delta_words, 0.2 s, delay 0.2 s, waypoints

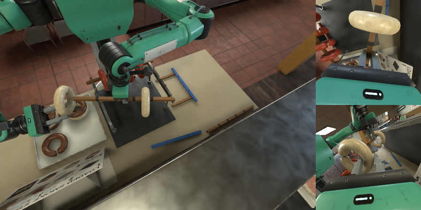R -318 549 254, 93 -9 36, 37 24 -90, 33. L -90 525 308, 0 100 0, 4 0 -100, 13. Base. Camera 864, 6 88 48, 100 -7 0

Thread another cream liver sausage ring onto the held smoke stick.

R right 19 down 3 away 3 tipaway 0 close 33 L up 1 tipaway 0 close 13 B500501500
